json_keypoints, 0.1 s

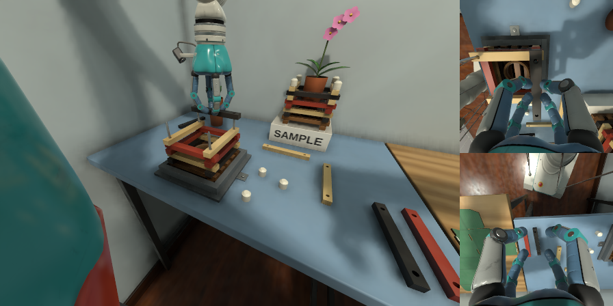R 301 -58 164, 1 0 -100, 50 86 1, 44, tips 0 -28 123, 28 0 123, 0 29 123, -28 0 123. L 372 352 135, -1 2 -100, 47 88 2, 19, tips 0 16 122, 17 0 123, 0 -16 122, -17 0 122. Base. Head 45 33. Camera 140 63 245, 59 59 -54, 71 -71 0
{"right": {"points": [299.9, -58.9, 284.2, 285.0, -85.8, 163.9, 317.0, -31.0, 164.4], "thumb": [0.0, -28.3, 123.3], "index": [28.2, 0.0, 122.7], "middle": [0.0, 28.6, 123.1], "ring": [-28.3, 0.0, 123.0]}, "left": {"points": [372.5, 349.2, 254.5, 380.9, 369.3, 134.9, 362.3, 334.6, 134.2], "thumb": [0.0, 16.3, 122.3], "index": [16.9, 0.0, 122.7], "middle": [0.0, -16.4, 122.2], "ring": [-17.3, 0.0, 122.0]}, "base": [0.0, 0.0, 0.000], "head": [0.786, 0.575]}

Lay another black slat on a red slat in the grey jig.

{"right": {"points": [300.1, -59.0, 284.1, 285.1, -85.9, 163.8, 317.2, -31.0, 164.4], "index": [28.8, 0.0, 122.7], "middle": [0.0, 28.9, 123.2], "ring": [-28.6, 0.0, 123.1]}, "left": {"points": [372.5, 348.4, 250.1, 377.6, 362.1, 130.3, 365.8, 340.3, 129.9], "thumb": [0.0, 1.5, 114.2], "index": [-4.1, 3.0, 110.7], "middle": [1.0, 3.6, 111.2], "ring": [1.7, 3.0, 111.0]}}
